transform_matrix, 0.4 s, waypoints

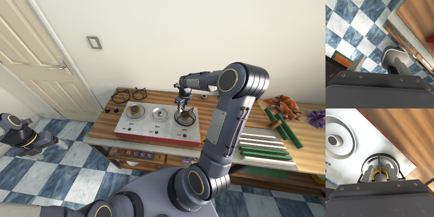R 476 -307 973, 0 0 -100, 33 -94 0, 38. L 384 409 1024, 0 0 -100, 18 -98 0, 88. Base. Head -18 49. Camera 47 -24 1545, 62 -21 -75, -32 -95 0
right matrix: 0.945 0.327 -0.002 0.476 0.327 -0.945 0.000 -0.307 -0.002 -0.001 -1.000 0.973; gripper: 0.038
left matrix: 0.983 0.181 -0.003 0.384 0.181 -0.983 -0.005 0.409 -0.003 0.004 -1.000 1.024; gripper: 0.088
base: 0.000 0.000 0.000
head: -0.322 0.852

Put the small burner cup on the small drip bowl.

right matrix: 0.948 0.319 0.005 0.479 0.319 -0.948 -0.003 -0.312 0.004 0.004 -1.000 1.001
left matrix: 0.983 0.181 -0.002 0.384 0.181 -0.983 -0.004 0.409 -0.003 0.004 -1.000 1.024
head: -0.320 0.851
